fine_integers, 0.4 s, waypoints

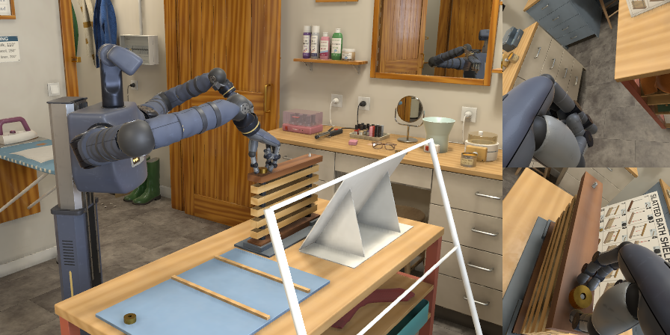R 571 -151 257, 0 0 -100, 70 72 0, 32, tips 14 23 124, 24 70 125, 6 70 125, -10 40 61, -21 39 55. L 422 430 274, 3 0 -100, -100 3 -3, 0, tips 21 -44 80, 17 -47 124, 6 -44 74, -10 -40 66, -22 -39 60. Base. Camera 760 -1720 687, -14 96 -26, 99 14 0
57109,-15058,25692,11772,29087,1,3200,1420,2317,12399,2400,7029,12519,601,7006,12503,-978,4048,6079,-2140,3938,5465,42230,43025,27408,-21782,22349,-384,0,2088,-4425,8041,1727,-4728,12436,608,-4376,7425,-1028,-4034,6627,-2222,-3911,5965,0,0,0

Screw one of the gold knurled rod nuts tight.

57246,-15106,25618,3642,31170,-22,2737,1530,2690,12400,2400,6529,12519,603,6570,12506,-976,3979,6602,-2062,3936,6012,42249,43013,27379,-21784,22349,-369,0,2088,-4377,8033,1651,-4855,12477,626,-4307,7489,-1031,-4035,6619,-2217,-3912,5956,0,8,0
